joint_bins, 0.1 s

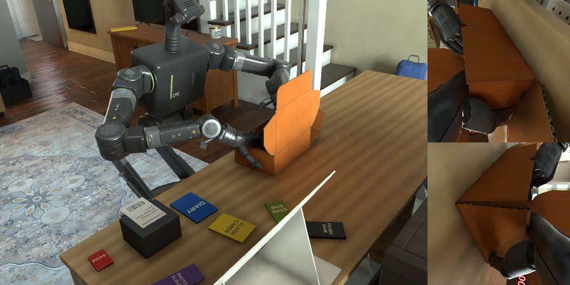R joints 86 49 -79 108 66 -36 -45, 598 -96 33, 72 5 -69, -6 100 0, 7, tips 16 34 124, 21 56 124, 4 56 125, -13 56 121, -28 56 109. L joints 71 52 -64 118 49 -46 -30, 568 129 27, 71 8 -70, -12 99 -1, 0, tips 13 -37 124, 24 -48 125, 7 -49 124, -10 -43 56, -22 -42 51. Torso joints 141. Base. Camera 1282 -980 728, -63 61 -48, 72 69 -6

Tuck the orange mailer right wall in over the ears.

130 127 123 129 117 127 133 0 128 128 128 128 128 128 128 128 128 128 128 128 128 128 128 128 128 128 128 128 128 128 0 128 128 128 128 128 128 128 128 128 128 128 128 128 128 128 128 128 128 128
